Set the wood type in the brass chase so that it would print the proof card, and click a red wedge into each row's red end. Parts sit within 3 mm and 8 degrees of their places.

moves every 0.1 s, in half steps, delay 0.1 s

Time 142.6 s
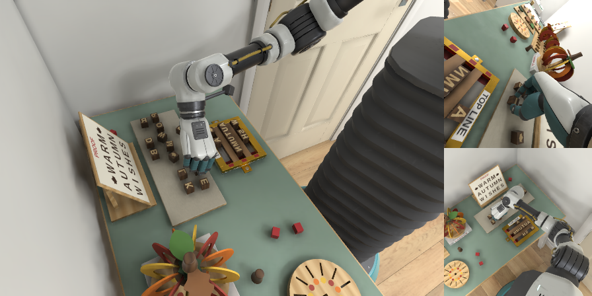C551 R496639347485598492544499410008t515530624i516560625m507544573r490540565l479539558e557578412

R502466500t501513497i502489497m500500497r500500497l501501498
R502456500m500500497l500500498
R507460507500508500500t501512497m500500497r500500497l500500498
R516470519500524500500i501487496m500500497r500500497l500500498
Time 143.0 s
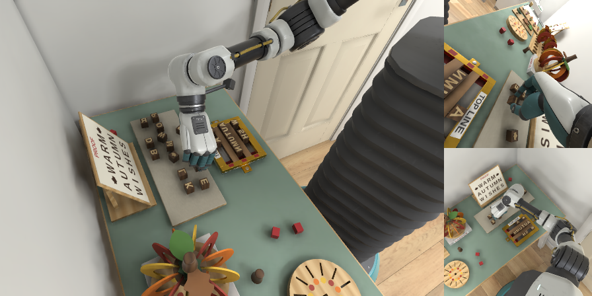C551 R496634347484598492544500410007t515531624i516561626m507544569r490540561l479540555e556576415

R526482536502542500500
R537490550502558500500m500500497r500501497l500501498
R544496556500568502500
R546496556498570502500m500500497l500501498
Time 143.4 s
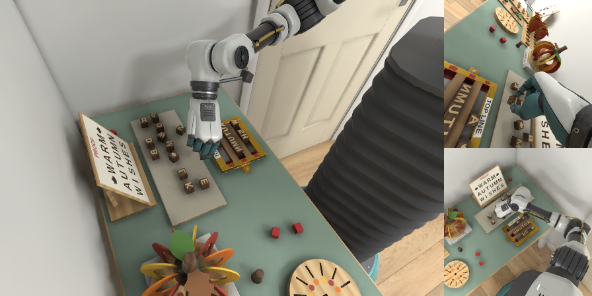C551 R501630354483599498517501401007t515531624i515561626m507544566r490540558l479540553e561572432

R544498554498568500500
R541498553500568500500m500501498r499501499l500501499
R540498555500568500500
R540498557500570500500
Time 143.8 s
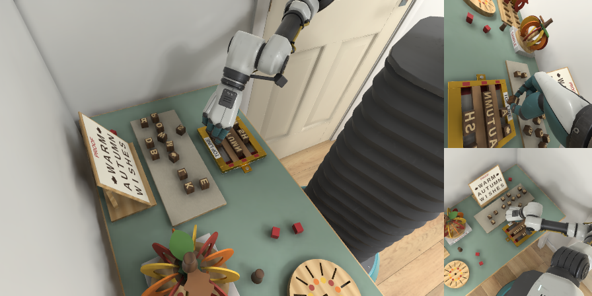C551 R510630367483598506468500405007t515531624i515561626m507545563r490541557l478541551e572565448

R542500557500572500500t500511497r500502499
R540502557500572500500
R535506552500566502500
R526514539502550502500
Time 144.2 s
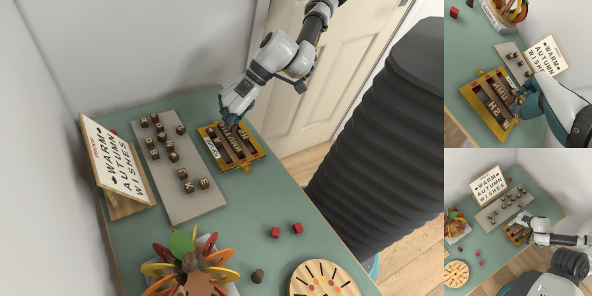C551 R519630379488599512426500432007t515531624i515561626m507545562r490543556l478542551e586565455

R517518525502532500500
R506514509500516500500
R502508500
R500502498
